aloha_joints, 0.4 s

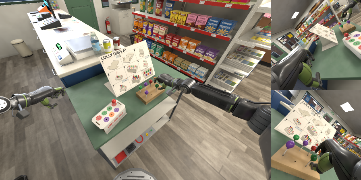R joints 67 43 -85 81 64 -13 12, 641 -136 879, 37 27 -89, 72 52 46, 24, tips 15 20 124, 16 74 126, 6 43 74, -10 41 66, -21 39 60. L joints -20 68 21 104 98 -40 -34, 457 417 927, 33 -17 -93, -83 42 -37, 28, tips 16 -17 107, 16 -77 108, 6 -44 74, -10 -41 66, -22 -39 59. Torso joints 413. Base. Camera 103 3 1383, 69 2 -72, 2 -100 0
[-0.357, 1.185, 0.358, 1.816, 1.715, -0.700, -0.591, 0.29, 0.016, -0.017, 0.107, 0.016, -0.077, 0.108, 0.006, -0.044, 0.074, -0.010, -0.041, 0.066, -0.022, -0.039, 0.059, 1.170, 0.744, -1.478, 1.406, 1.122, -0.229, 0.205, 0.25, 0.015, 0.020, 0.124, 0.016, 0.074, 0.126, 0.006, 0.043, 0.074, -0.010, 0.041, 0.066, -0.021, 0.039, 0.060, 0.413, 0.000, 0.000, 0.000]

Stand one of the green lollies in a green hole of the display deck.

[-0.356, 1.185, 0.357, 1.816, 1.715, -0.700, -0.591, 0.29, 0.015, -0.017, 0.107, 0.016, -0.076, 0.107, 0.006, -0.044, 0.074, -0.010, -0.041, 0.065, -0.022, -0.039, 0.059, 1.171, 0.742, -1.482, 1.401, 1.126, -0.225, 0.201, 0.14, 0.015, 0.032, 0.124, 0.016, 0.062, 0.126, 0.006, 0.043, 0.074, -0.010, 0.041, 0.066, -0.021, 0.039, 0.059, 0.413, 0.000, 0.000, 0.000]
